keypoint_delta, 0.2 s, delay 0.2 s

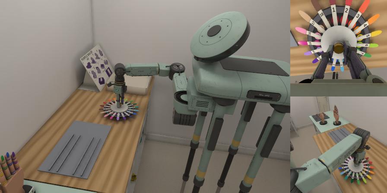R -124 778 1239, 0 100 0, 28 0 96, 28. Base. Camera 853, 3 50 87, 100 -7 0

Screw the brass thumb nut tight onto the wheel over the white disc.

R500499500479500520521500481 B500500500
